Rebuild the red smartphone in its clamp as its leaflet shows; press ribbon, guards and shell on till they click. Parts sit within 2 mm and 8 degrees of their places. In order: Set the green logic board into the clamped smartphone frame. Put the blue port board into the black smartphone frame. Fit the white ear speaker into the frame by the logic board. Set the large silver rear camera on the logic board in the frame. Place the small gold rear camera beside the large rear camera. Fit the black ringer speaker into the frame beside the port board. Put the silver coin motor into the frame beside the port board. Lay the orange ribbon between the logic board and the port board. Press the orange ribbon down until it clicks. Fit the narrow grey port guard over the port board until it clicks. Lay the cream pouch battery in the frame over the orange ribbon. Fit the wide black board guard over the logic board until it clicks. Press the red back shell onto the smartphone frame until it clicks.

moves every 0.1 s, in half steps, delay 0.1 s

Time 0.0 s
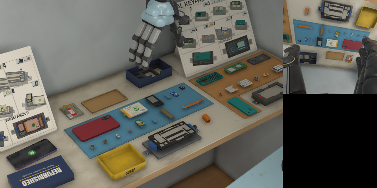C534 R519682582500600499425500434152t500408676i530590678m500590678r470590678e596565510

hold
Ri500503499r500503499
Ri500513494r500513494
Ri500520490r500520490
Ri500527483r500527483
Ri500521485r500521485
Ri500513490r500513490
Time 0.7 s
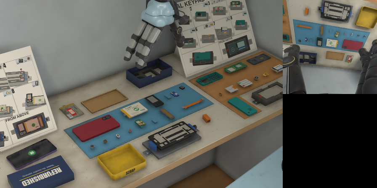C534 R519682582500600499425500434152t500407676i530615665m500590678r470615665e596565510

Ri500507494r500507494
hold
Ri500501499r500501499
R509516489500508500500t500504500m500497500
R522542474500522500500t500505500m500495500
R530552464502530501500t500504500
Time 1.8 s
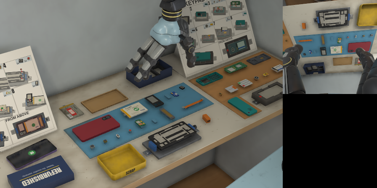C534 R526694573500600500411500455142t500416676i530625657m500581679r470625657e598564505

Rt500500499i500499500m500500499r500499500
Rt500504499m500498499
R497500501t500505499i500501499m500497499r500501499
R492500502498500499500t500509500m500492500
R489502503t500510500m500490500
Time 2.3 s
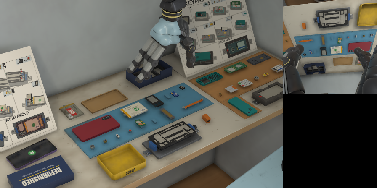C534 R526694573500600500411500455133t500419676i530620661m500576678r470620661e598564505

R486506504496500500500t500509500m500490500
R484508504496500500500t500507500m500489500
R483512506496500500500t500506500m500489500
R483516506496500500500t500507500m500489500
R483518506496500500500t500508500m500489500
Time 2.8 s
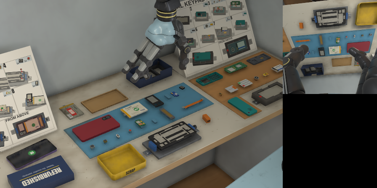C534 R522696574501600496411499455105t500431676i530622659m500560678r470622659e595566510

R481522505496500500500t500509500m500489498
R482526503496500500500t500509500m500489493
R484530504496500500500t500509500m500489488
R484532507496500500500t500509500m500490485
R483536506495500501500t500509499m500490489
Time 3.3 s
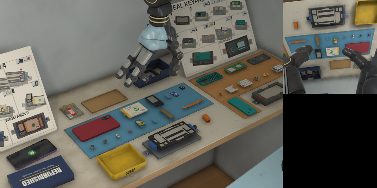C534 R517702575502600492411498455075t500443676i530622659m500541671r470622659e590569518

R482540503495500501500t500509494m500490494
R484544504496500500500t500510489m500490498
R483548506t500510486m500494500
R483552506497500501500t500510487m500495500
R483566506496500500500t500510492m500495500
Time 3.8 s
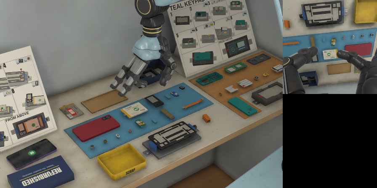C534 R512713577502599488411496455044t500459666i530622659m500526660r470622659e585575528

R483582506496500500500t500508496m500496500
R483588506496500500500t500507499
R484580504496500500500t500505501
R482570503497500501500t500506501
R481560505496500502500t500502499i500501498m500497498r500501498
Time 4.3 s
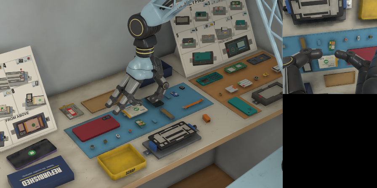C534 R508734578503598483411495455027t500471658i530622659m500522660r470622659e575586542

R484546504t500504498i500498501m500492496r500498501
R487538506497500501500t500502500i500503497m500501500r500503497
R489530503t500501500i500505496m500500501r500505496
R493526500497500501500t500501501i500507494m500504502r500507494
R497514501
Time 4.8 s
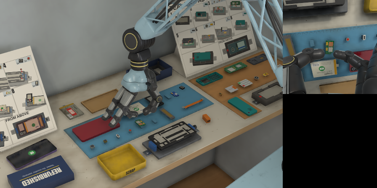C534 R503747579503598480411493455021t500475657i530620661m500519659r470620661e570595550

R500506500500500500500m500502501
R500500500
hold
hold
R501506498
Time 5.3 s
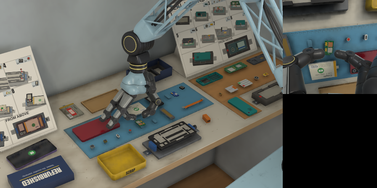C534 R503749579503598479411493455022t500476658i530625657m500521660r470625657e569597551

R501514498
R502520497
R502520497
R501514498
hold
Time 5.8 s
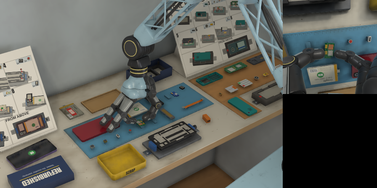C534 R503753579503598479411493455022t500476658i530625657m500521660r470625657e568598552

hold
Rt500501500m500499500
Rt500504500m500496500
Rt500505500m500495500
Rt500505500m500495500
Rt500499500m500499500
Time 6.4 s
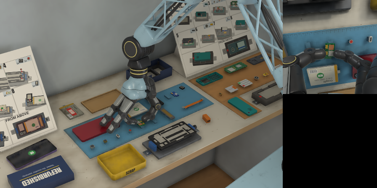C534 R503753579503598479411493455016t500479658i530625657m500518661r470625657e567599553

Rt500499499i500499501m500498498r500499501
Rr500498501
R500494500t500501499i500498502m500498499r500498502
R501486498r500498501
R506476490502498501500r500498502
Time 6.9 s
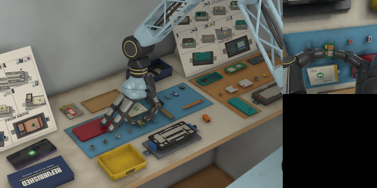C534 R503752579503598479411493455016t500478658i530623658m500517660r470623659e568598552

R514472476505496503500
R529464450509494505500
R544458421512490507500r500500499
R553462406514486508500
R555478402514486508500r500500499
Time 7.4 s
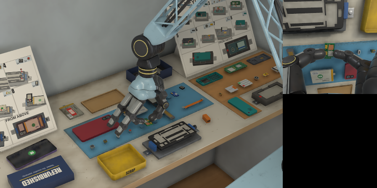C534 R511743566499599487414493449016t500478658i530623659m500518660r470620661e574587541

R546498420512488507500
R532512445509492505500
R517514471503496502500
hold
R501500498
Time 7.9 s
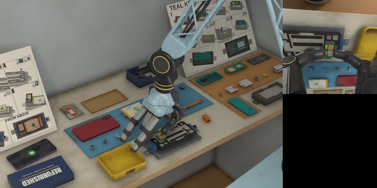C534 R520744550495600495419493442016t500478658i530623659m500518660r470620660e579576527

hold
hold
R500504500
R500508500501500498500
R498510499502500497500
R497508501
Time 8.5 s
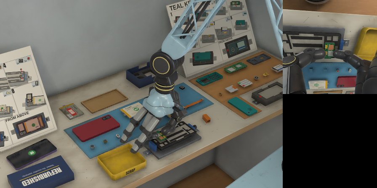C534 R520745550496600495419494442016t500478658i530623659m500518660r470620660e578577527

R499506502
R500506500
hold
hold
Rr500500501
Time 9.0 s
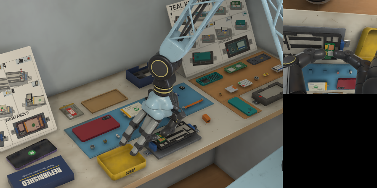C534 R519746550497600496419495442016t500478658i530623659m500518660r470620660e576578528

Rt500501500m500499500
Rt500499500m500501500r500499500
Rr500500499
Rr500500499
Rt500498500m500502500
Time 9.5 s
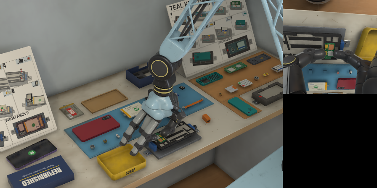C534 R519746550497600496419495442017t500478658i530623659m500518660r470620660e576578528

Rt500497500
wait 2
R502496501
R502486501
R502480508500496500500t500497501i500501499m500504500r500502499
R504478521501488498500m500506500r500503498
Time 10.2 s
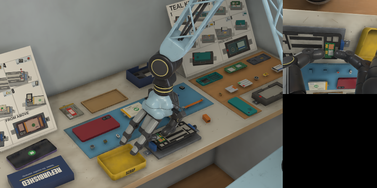C534 R520745550497600496419495442022t500475657i530623659m500520660r470620660e577577527

R509486544501474498500t500498500i500502498r500503498
R515494569500460500500
R522500589500448500500i500503497r500501499
R524500606503438499500
R526500615503432499500i500504497
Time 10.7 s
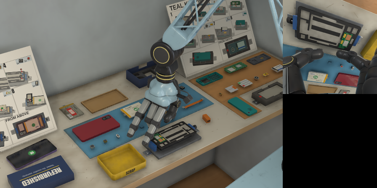C534 R523742564498600495439495421030t500473658i530622659m500526661r470624657e584579535

R528500616503430499500i500504496r500501500
R529500617503432499500i500502498
R528500616504432500500
R525504616503432502500
R528512616502432501500
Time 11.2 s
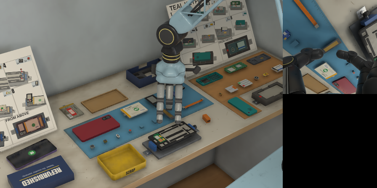C534 R530742596501600497500497400030t500472658i530625657m500526661r470625657e596589553

R525522607503436499500
R520530593504444500500
R514530571503458502500
R511524548502472501500
R506516525502484501500
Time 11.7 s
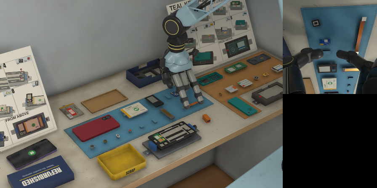C534 R536748622501600498553498415030t500472658i530625657m500526661r470625657e607604570

R500506507
hold
hold
R498502499
R501510498
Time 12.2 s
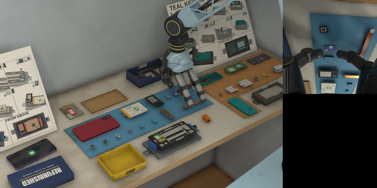C534 R537750626501600499559498419030t500472658i530625657m500526661r470625657e608606572

R501518498
R501520498
R500516500
R500508500502500501500
hold
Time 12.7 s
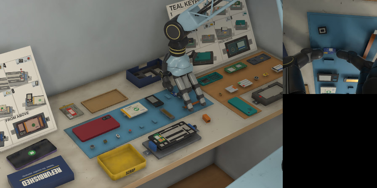C534 R537754625501600499559498419030t500472658i530625657m500526661r470625657e607608574

hold
R500500500t500502500m500498499
Rt500505500m500494499
Rm500495500
Rm500495500
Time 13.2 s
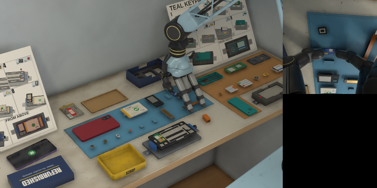C534 R537754625500600499559499419024t500475658i530625657m500523660r470625657e607608574

Rt500499500i500499501m500499500r500499501
Ri500498502m500499499
R500498500i500497503r500498502
R500492500t500501499m500498499
R499482497t500501500i500499501
R501474487
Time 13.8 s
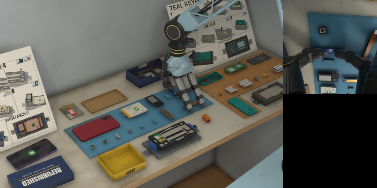C534 R537753625500600499559499419024t500474658i530622660m500522660r470623659e607608573

R503468471
R505462447
R508458426
R509464406
R510476395
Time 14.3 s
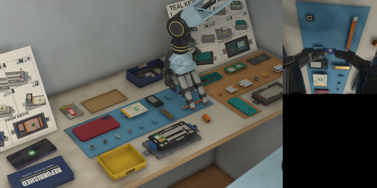C534 R538743612500600500559500419024t500474658i530622659m500522660r470623659e609598565

R512488389
R510496388498500499500
R510500388
R511502390
R509506401
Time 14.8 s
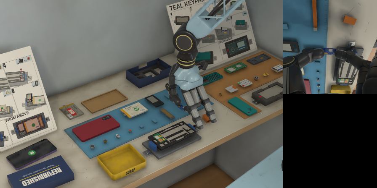C534 R541741582500600500559500419024t500474658i530622659m500522660r470623659e608584549

R507510416
R505516440
R503518463
R501512482498500499500
hold
